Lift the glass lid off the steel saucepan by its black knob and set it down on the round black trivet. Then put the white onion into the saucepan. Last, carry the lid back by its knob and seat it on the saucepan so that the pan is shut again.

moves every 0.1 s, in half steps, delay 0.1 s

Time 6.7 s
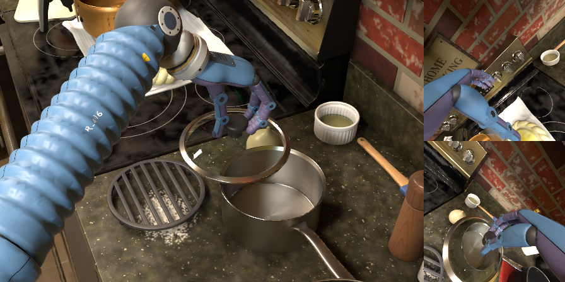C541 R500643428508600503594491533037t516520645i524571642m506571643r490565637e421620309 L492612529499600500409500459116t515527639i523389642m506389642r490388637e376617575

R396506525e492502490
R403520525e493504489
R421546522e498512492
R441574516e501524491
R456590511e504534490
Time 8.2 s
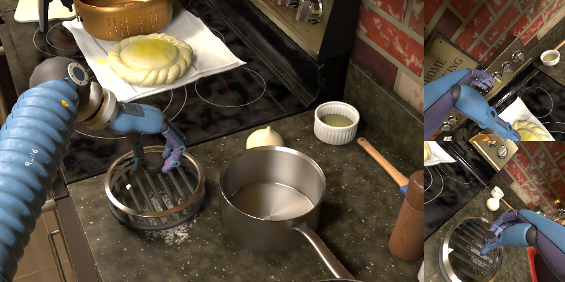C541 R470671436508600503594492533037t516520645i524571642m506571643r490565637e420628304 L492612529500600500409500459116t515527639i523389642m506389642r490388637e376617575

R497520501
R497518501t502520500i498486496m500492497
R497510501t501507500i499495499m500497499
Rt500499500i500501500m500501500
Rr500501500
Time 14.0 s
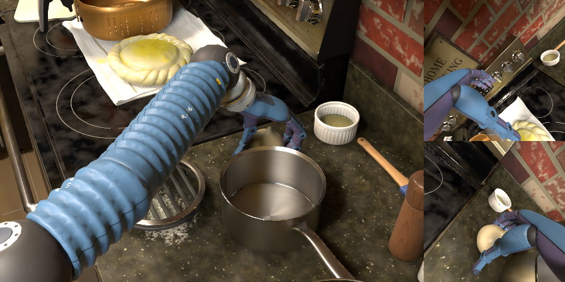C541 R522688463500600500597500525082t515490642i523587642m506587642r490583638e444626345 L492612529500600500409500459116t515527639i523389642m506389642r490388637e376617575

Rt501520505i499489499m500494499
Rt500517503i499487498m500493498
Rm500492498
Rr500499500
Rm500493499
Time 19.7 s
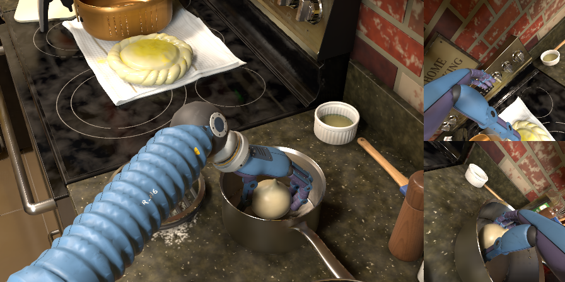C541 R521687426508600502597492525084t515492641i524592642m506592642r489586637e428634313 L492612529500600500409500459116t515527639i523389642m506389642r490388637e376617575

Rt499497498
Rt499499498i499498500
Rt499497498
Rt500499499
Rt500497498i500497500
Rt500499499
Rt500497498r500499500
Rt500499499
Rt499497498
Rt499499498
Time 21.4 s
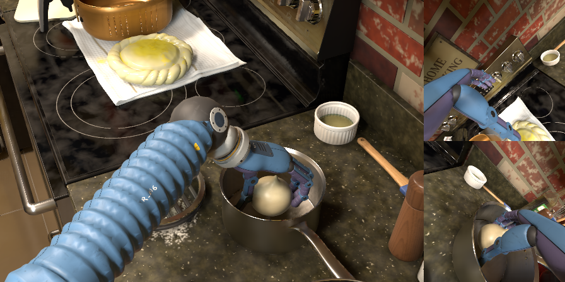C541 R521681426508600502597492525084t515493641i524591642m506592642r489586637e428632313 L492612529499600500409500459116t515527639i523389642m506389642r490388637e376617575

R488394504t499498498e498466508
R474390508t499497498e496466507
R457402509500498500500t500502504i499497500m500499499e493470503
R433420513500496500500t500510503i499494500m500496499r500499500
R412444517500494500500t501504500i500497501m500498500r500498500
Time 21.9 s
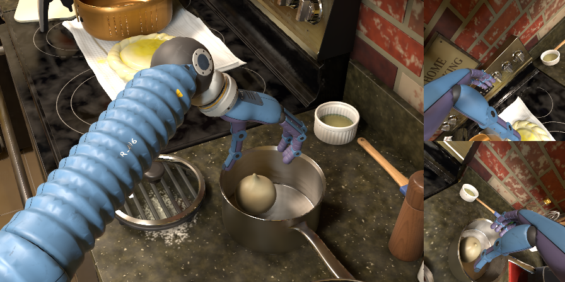C541 R512656428508600503596491526077t514496644i523586641m506590641r489585637e425623313 L492612529500600500409500459116t515527639i523389642m506389642r490388637e376617575

R397470519500492500500t500503499i500496501m500496501r500497500
R391490520499492502500t500503499i500497500m500495500r500497500e485502482
R391504520499494502500t500501500i500497500m500495500e486500484
R395516522i500499500m500499500e489504484
R399530520499496502500t500507502i500495500m500498500e493510489
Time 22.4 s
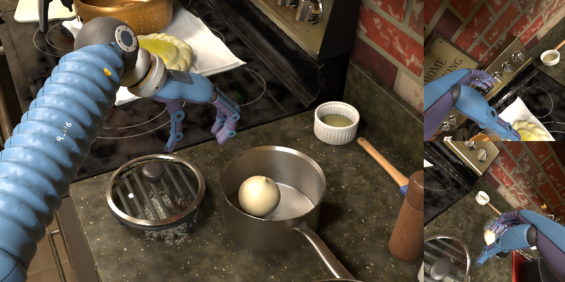C541 R485655433509600503595491531068t515499643i523581642m506584642r489582637e420623307 L492612529499600500409500459116t515527639i523389642m506389642r490388637e376617575

R410534517t500500499i500499500m500499500e495510490
R432534512t500499499
R457524509t500499499i500502500m500498500
R478510505
R491500504500498500500i500501500
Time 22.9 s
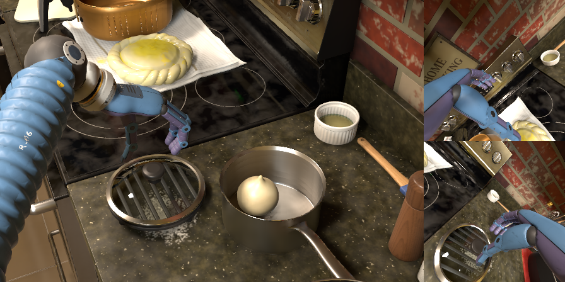C541 R470663436508600503594491532064t515502643i523580642m506581642r489582637e419625305 L492612529500600500409500459116t515527639i523389642m506389642r490388637e376617575

hold
hold
hold
hold
R499514502t500501500i500498500m500498500r500498500
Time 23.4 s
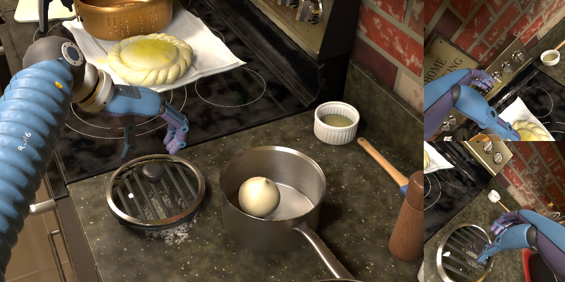C541 R470663436508600503594491533063t515503643i523581642m506581642r489582637e419625305 L492612529500600500409500459116t515527639i523389642m506389642r490388637e376617575

R500532500t500505501i500497500m500499500
R500544500t500501500i500499500m500499500r500499500
R500548500i500499500m500499500r500499500e504518498
R499542502e504514500
R496528502e503508499
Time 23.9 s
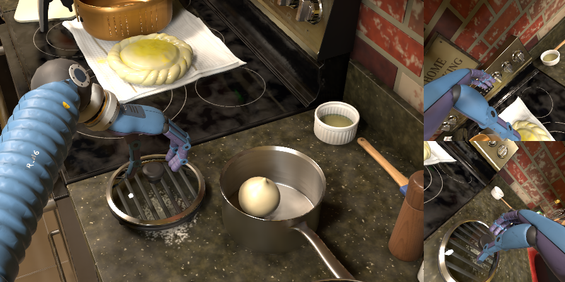C541 R470674436508600503594491533059t515505643i523578642m506579642r490579637e420629305 L492612529500600500409500459116t515527639i523389642m506389642r490388637e376617575

R496514500
R497502501
hold
Rt500502500i500498500m500498500r500498500
Rt500505501i500495500m500495500r500495500
Ri500495500m500495500r500495500
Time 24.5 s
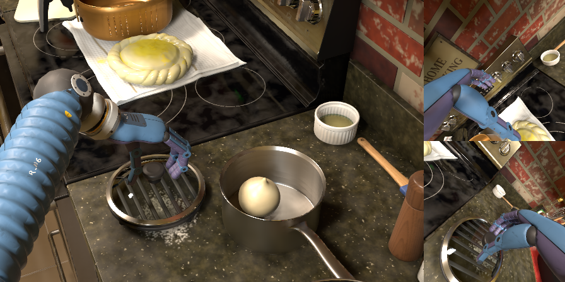C541 R470676436508600503594491533056t515506644i523577642m506577642r490578638e420630304 L492612529500600500409500459116t515527639i523389642m506389642r490388637e376617575

Rt500505500i500495500m500495500r500495500
Rt500504500i500495500m500495500r500495500
Rt500504500i500495500m500495500r500495500
Rt500505500i500499500m500495500r500495500
Rt500505501i500497500m500499500r500495500
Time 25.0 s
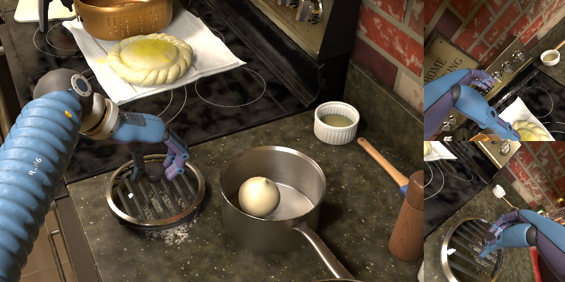C541 R470676436508600503594491533042t515513644i523570642m506570642r490569638e420630304 L492612529500600500409500459116t515527639i523389642m506389642r490388637e376617575

Rt500516501i499491497m500497498
Rt501527500i498485495m500493497
Rt501530500i498483495m500491497
Rt502530500i498481495m500489497r500499500
Rt502529499i498481494r500498500
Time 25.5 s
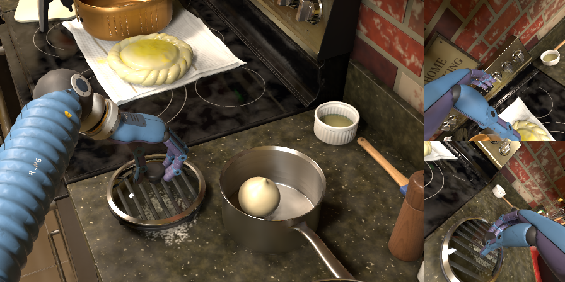C541 R470676436508600503594491533037t514518645i523570642m506570642r490565637e420630304 L492612529500600500409500459116t515527639i523389642m506389642r490388637e376617575

Ri498480494m500488496
hold
hold
R497484501
R497468501
R497442501
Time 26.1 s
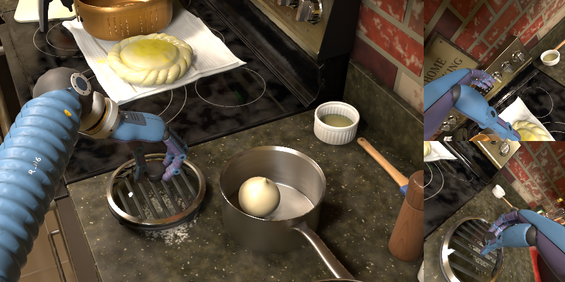C541 R470674436508600503594491533036t514519645i524569643m506570642r490563637e420629304 L492612529499600500409500459116t515527639i523389642m506389642r490388637e376617575

R500420500t504527499
R513404498e499470509
R530400493e500468512
R555412487e503478511
R575432480e506486513
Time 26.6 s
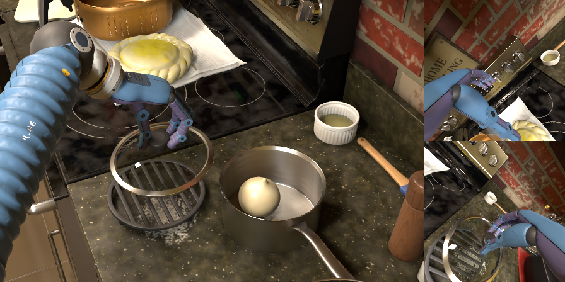C541 R477652434508600503594491533036t515519645i524569642m506570642r490563637e419622306 L492612529500600500409500459116t515527639i523389642m506389642r490388637e376617575

R592458476
R600476474
R601492473
R600500474e517508518
R597508475e518504520
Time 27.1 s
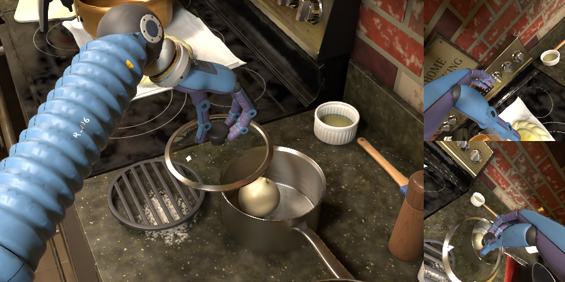C541 R504647427507600503594492533036t515519645i524568642m506570642r490563637e422622310 L492612528500600500409500459116t515527639i523389642m506389642r490388637e376617575

R592516476e520508521
R571520483e517510518
R548520490
R522510495
hold
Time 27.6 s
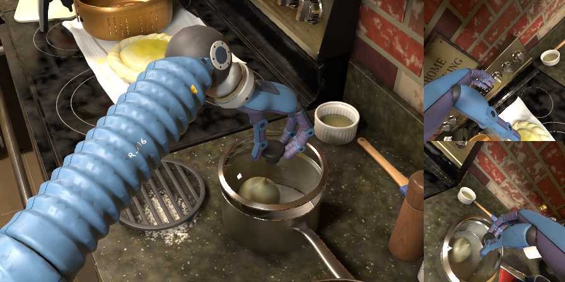C541 R521653423508600503594492533036t515519645i524568642m506570642r490563637e425624313 L492612529500600500409500459116t515527639i523389642m506389642r490388637e376617575

hold
hold
hold
hold
R499500502497500505500
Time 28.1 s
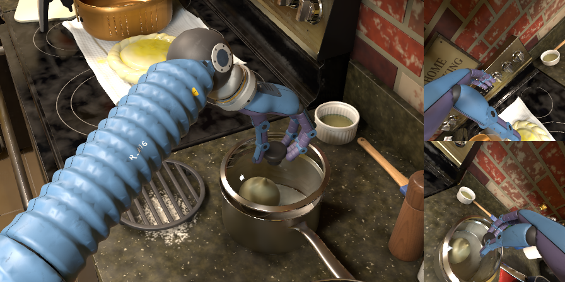C541 R521653423508600503594491533036t515518645i524568642m506570642r490563637e425624313 L492612529500600500409500459116t515527639i523389642m506389642r490388637e376617575

R500506504493500507500
R500510507492500509500
R500512504493500507500
R499514502
R497512501
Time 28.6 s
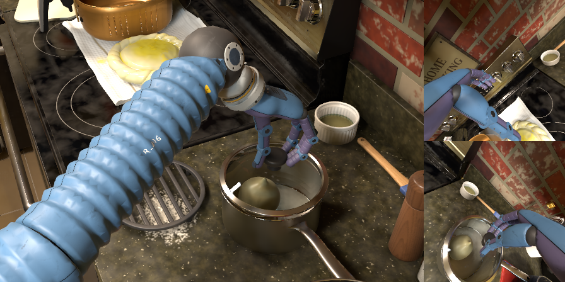C541 R522657423501600497594499533036t515519645i524569642m506570642r490563637e428624316 L492612529500600500409500459116t515527639i523389642m506389642r490388637e376617575

R497504501
R496498502
Rt504528499m500489497
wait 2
R497500501t502514500i498491497m500495498
Rt499500500i500499500m500500499
Ri500501500m500501500r500501500
Rt500500501
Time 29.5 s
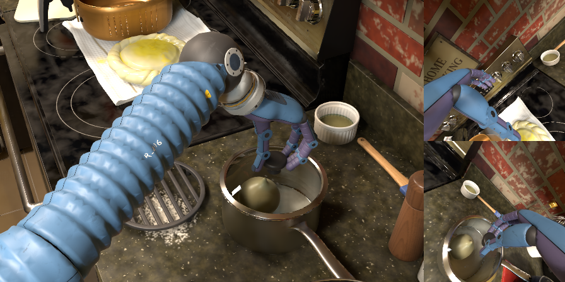C541 R522658423502600498594499533040t515516645i524570643m505571642r490564637e428624316 L492612529500600500409500459116t515527639i523389642m506389642r490388637e376617575

Rt501500500i500501500m500501500r500502500
Ri500501500m500501500r500502500
Rt500496500i500505500m500505500r500505500
Rt500490499i499507500m500508500r500512500
Rt500487498i499506500r500513500
R496494502t500493499m501502500r500508500
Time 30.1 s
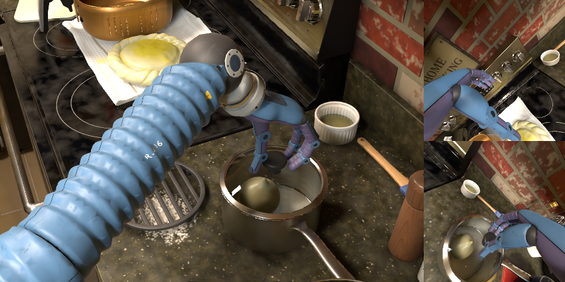C541 R522659423502600498594499533054t515508644i524576643m505578642r490574638e428624316 L492612529500600500409500459116t515527639i523389642m506389642r490388637e376617575

hold
Rt500501500
R497482501t500496499i500505500m500504500r500505500
R497460501t500493499i500508500m500508500r500508500
R487434499t500490498i500510500m500510500r500510500e499476509
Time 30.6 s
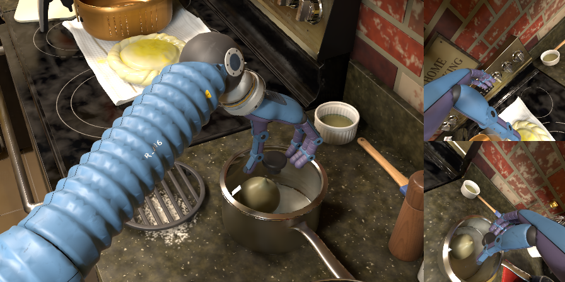C541 R522657423502600498594499533065t515501643i523581643m506581642r490582638e428623317 L492612529500600500409500459116t515527639i523389642m506389642r490388637e376617575

R467414496t500490499i500510500m500510500r500510500e492470502
R441412492t500491501i500510500m500510500r500510500e485476491
R414432487t500490500i500510500m500511500r500510500e476490474
R402448484t500487498i500510500m500511500r500511500e471500463
R396454483t500491498e471500466
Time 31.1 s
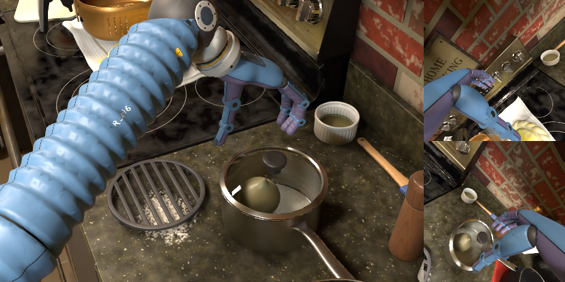C541 R508638421502600498594499533098t515486643i523598643m506599643r489599638e422618311 L492612529500600500409500459116t515527639i523389642m506389642r490388637e376617575

R406462485e474500470
R426468490
R454478495
R479490499
hold
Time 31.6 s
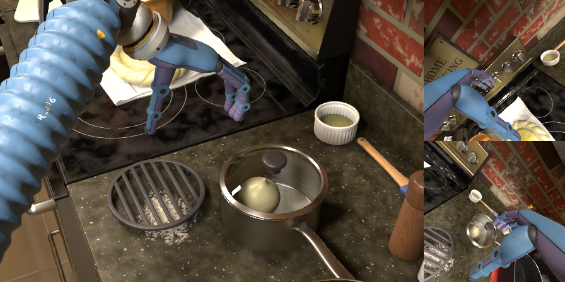C541 R490631418502600498594499533110t515479641i523603643m506604642r489605638e417618305 L492612529500600500409500459116t515527639i523389642m506389642r490388637e376617575

hold
hold
hold
hold
R496496502
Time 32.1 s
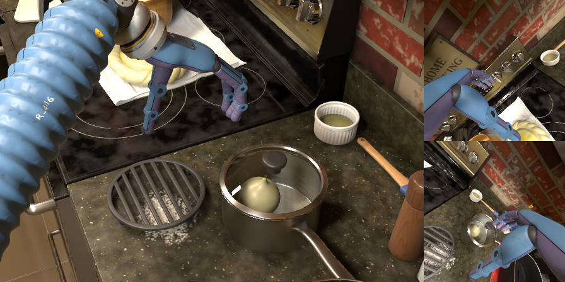C541 R490631418502600498594499533110t515479641i523603643m506604642r489605638e417618305 L492612528500600500409500459116t515527639i523389642m506389642r490388637e376617575

R495496504
hold
hold
hold
hold
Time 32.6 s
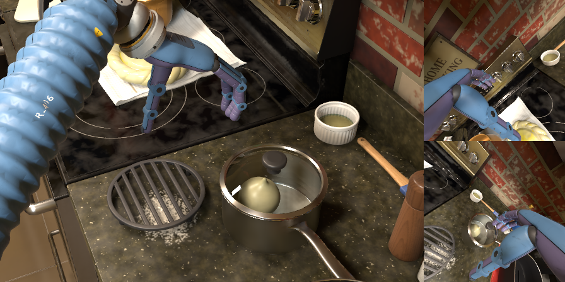C541 R489631418502600498594499533110t515479641i523603643m506604642r489605638e417618305 L492612529500600500409500459116t515527639i523389642m506389642r490388637e376617575

hold
hold
hold
hold
hold
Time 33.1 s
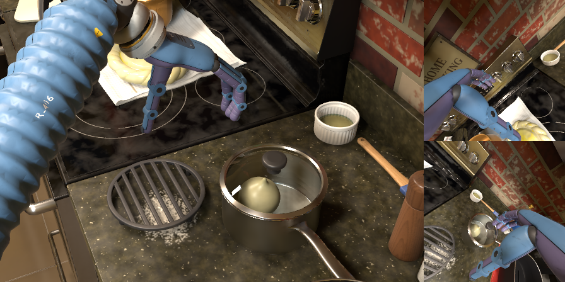C541 R490631418502600498594499533110t515479641i523603643m506604642r489605638e417618305 L492612529500600500409500459116t515527639i523389642m506389642r490388637e376617575

done
